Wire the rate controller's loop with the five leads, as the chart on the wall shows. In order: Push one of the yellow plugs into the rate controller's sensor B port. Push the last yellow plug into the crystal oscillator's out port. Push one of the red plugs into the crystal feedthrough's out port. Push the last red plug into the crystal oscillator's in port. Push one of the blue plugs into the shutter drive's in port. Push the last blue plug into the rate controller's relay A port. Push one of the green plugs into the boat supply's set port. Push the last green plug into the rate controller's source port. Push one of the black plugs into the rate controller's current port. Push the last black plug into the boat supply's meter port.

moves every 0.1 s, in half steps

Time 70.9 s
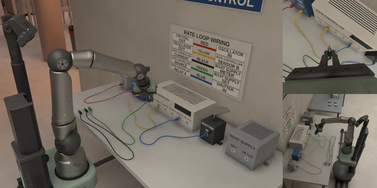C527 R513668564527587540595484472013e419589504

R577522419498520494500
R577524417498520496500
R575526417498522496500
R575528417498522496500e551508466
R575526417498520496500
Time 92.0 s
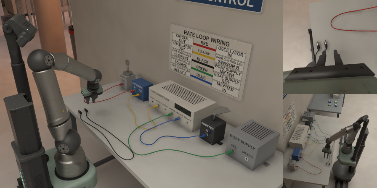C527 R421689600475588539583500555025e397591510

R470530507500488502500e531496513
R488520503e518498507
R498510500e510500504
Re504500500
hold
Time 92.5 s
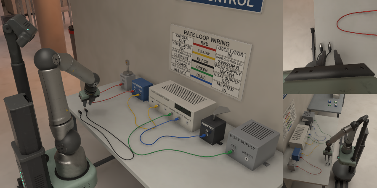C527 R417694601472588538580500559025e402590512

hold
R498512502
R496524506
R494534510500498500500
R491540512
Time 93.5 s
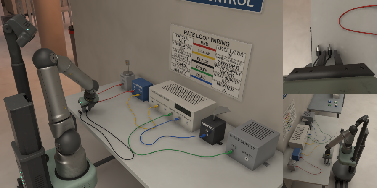C527 R414706605471588537580500560025e395595525

hold
hold
R500500500500500500475
hold
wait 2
R500498500
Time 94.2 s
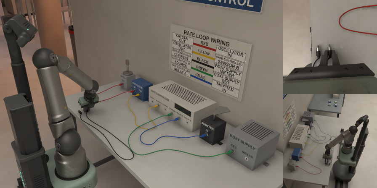C527 R414706605471588537580500560012e394595526

R500484500
R502464500
R506440502500502500500
R516424503500506500500
R542420506500518500500e530486447
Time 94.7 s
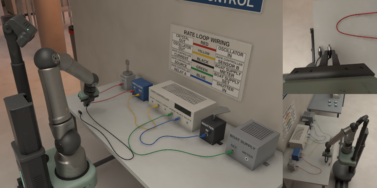C527 R415696605472588538581500559012e401591515

R569424513500528500500e493496474
R589440516500536500500
R605458518500544500500
R613468517500548500500e495506528
R613474511500548500500e492508538
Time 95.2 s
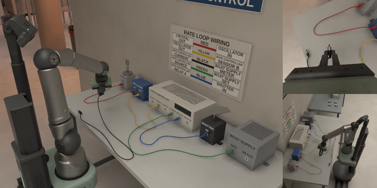C527 R441679609487588545597501526012e400591515

R614482501500550500500e490510542
R616492491500550500500e492512546
R613502479500552500500
R611510467500554498500
R606520457500552498500
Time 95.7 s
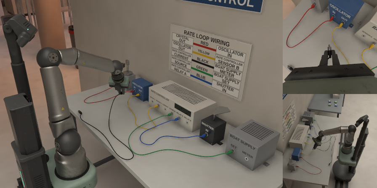C527 R472678605510588546597501476012e398594528

R602528450500550500500
R598532442498550500500e510520554
R592534440498548500500e512524558
R592538442500546500500e525524559
R594538444500544500500
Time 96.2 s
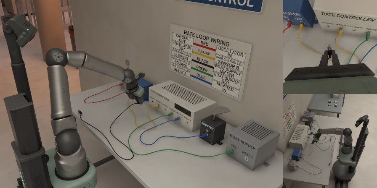C527 R499687590529589536576502435012e403600542

R588536456500536500500
R579534469500526500500
R563528483500516498500
R546522496
R528514501500502500500
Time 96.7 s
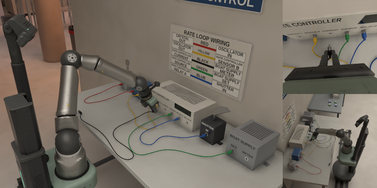C527 R518695583536589528560501420012e416606554

R514506499
hold
hold
hold
R506500504
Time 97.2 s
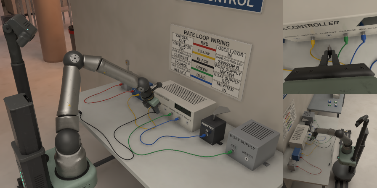C527 R521696583536589528559502420012e418607555

R514502507
R518504511498500502500
R520502511
R521502513
R516500511
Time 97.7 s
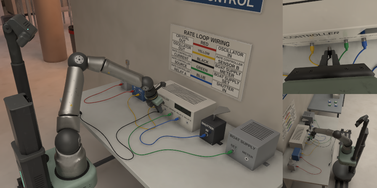C527 R526697586535589528560501420012e422610559

R514500509
R512500509
R512500509
R512500509
R516498509
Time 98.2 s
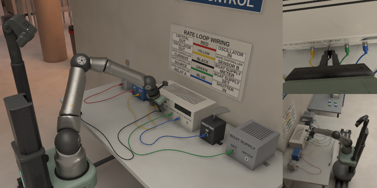C527 R529697588534590528560502420013e424613561

R518500511500500498500
R519500513
R516500509
hold
hold
R510500506
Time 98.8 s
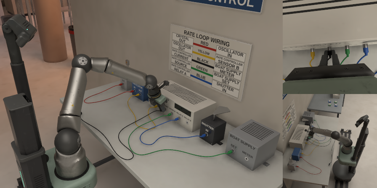C527 R530697589533590527560502420012e426614563

R506500502
R502500498
R498498496
hold
hold
hold
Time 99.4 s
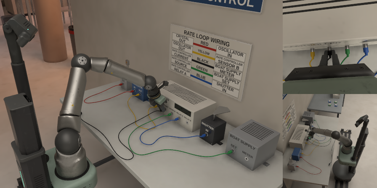C527 R530697589535589528560501420012e425613562

R500500500
R500500500500500500500
hold
hold
R500500500500500500512
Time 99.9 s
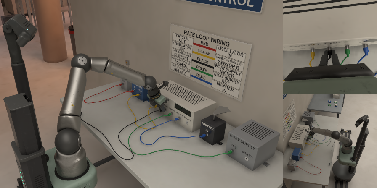C527 R530697589535589528560501420012e425613562

hold
hold
hold
hold
Re507488486
Re513480473
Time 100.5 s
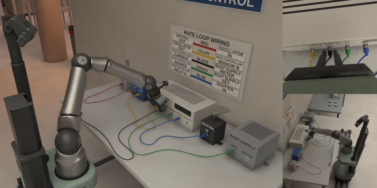C527 R530697589535589528560501420024e425612561

R498494496e507480474
R492480492e491486484
R479464487500498500500
R457452486500492500500
R431448489500482500500
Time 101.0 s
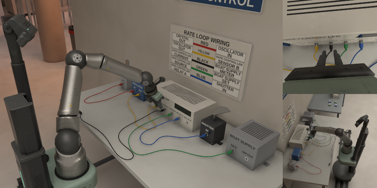C527 R525690587535589529562501422024e421606553

R404466498500468500500
R384486507500458500500
R378496511500454500500
R380502513500454500500
R396502512500458500500
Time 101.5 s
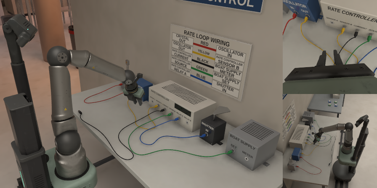C527 R494685588522589540587501451024e410592526

R408504512498464500500e489486436
R410504510498464500500e465498473
R398502510500462500500e445502486
R392500513502458502500e443504484
R388500513500456502500e451504478
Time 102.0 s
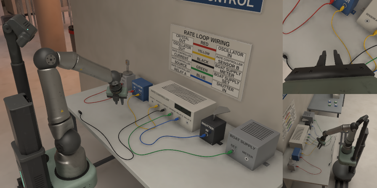C527 R464686591504589546599501490024e400591516

R386502513500456500500e465500465
R382502511502456500500e476498457
R382502509500454500500e480500461
R378502509500452500500e492498462
R376504509500452502500e499498466
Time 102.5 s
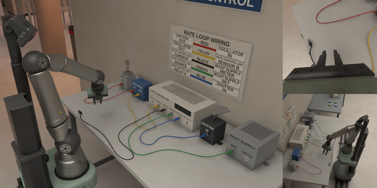C527 R434686594487589544596500529024e392591505

R384510509500454502500e501500480
R396516508502460500500e508498490
R422524505502470502500e522494499
R452532502500480502500
R476528503500490500500
